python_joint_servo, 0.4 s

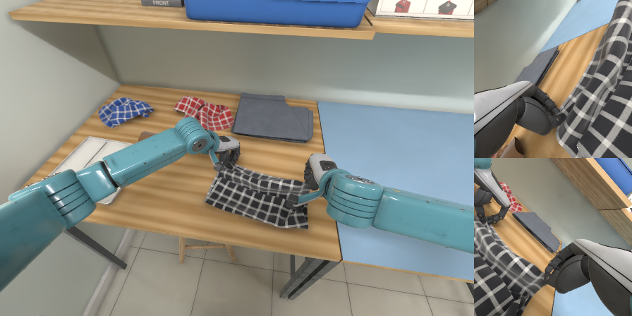R joints 67 40 -85 123 11 -84 85, 502 -127 876, 25 0 -97, 97 0 25, 0, tips 16 41 122, 22 56 125, 4 55 124. L joints 57 26 -61 80 43 -53 16, 594 104 794, 2 -1 -100, -85 53 -2, 0, tips 16 -43 122, 21 -57 124, 4 -56 123. Torso joints 280. Base. Head 9 49. Camera 156 12 1332, 65 10 -75, 15 -99 0
right.servo_j([1.171, 0.704, -1.477, 2.149, 0.186, -1.460, 1.479])
right.gripper.move(0.000)
right.move_thumb(0.016, 0.041, 0.122)
right.move_index(0.022, 0.056, 0.125)
right.move_middle(0.004, 0.055, 0.124)
left.servo_j([0.996, 0.456, -1.063, 1.398, 0.749, -0.930, 0.274])
left.gripper.move(0.000)
left.move_thumb(0.016, -0.043, 0.122)
left.move_index(0.021, -0.057, 0.124)
left.move_middle(0.004, -0.056, 0.123)
torso.move(0.280)
base.move(0.000, 0.000, 0.000)
head.move(0.151, 0.851)

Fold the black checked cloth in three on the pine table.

right.servo_j([1.169, 0.697, -1.476, 2.142, 0.184, -1.466, 1.484])
right.move_thumb(0.017, 0.054, 0.117)
right.move_index(0.021, 0.045, 0.120)
right.move_middle(0.005, 0.052, 0.123)
left.servo_j([1.004, 0.476, -1.043, 1.472, 0.712, -1.012, 0.363])
left.move_thumb(0.017, -0.055, 0.118)
left.move_index(0.020, -0.046, 0.121)
left.move_middle(0.004, -0.053, 0.123)
